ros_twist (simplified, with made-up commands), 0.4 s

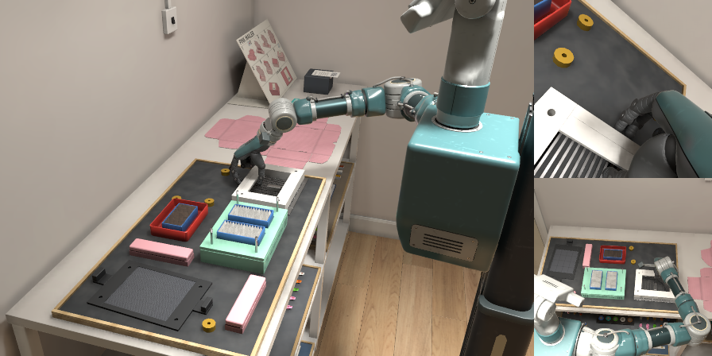R 581 -304 37, -9 -1 -100, 99 11 -9, 43, tips 15 18 124, 24 76 126, 6 76 125, -10 40 66, -21 39 59. Base. Camera 20 855 743, 35 -81 -48, -91 -41 2

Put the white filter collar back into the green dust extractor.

twist: {linear: {x: 0.001, y: 0.001, z: -0.004}, angular: {x: 0.00, y: 0.00, z: 0.00}}
gripper: {position: 0.034}
thumb: {thumb_x: 0.000, thumb_y: 0.014, thumb_z: 0.000}
index: {index_x: 0.000, index_y: -0.015, index_z: 0.000}
middle: {middle_x: 0.000, middle_y: -0.015, middle_z: 0.000}
ring: {ring_x: 0.000, ring_y: 0.000, ring_z: 0.000}
little: {little_x: 0.000, little_y: 0.000, little_z: 0.000}
cmd_vel: {linear: {x: 0.000, y: 0.000}, angular: {z: 0.000}}
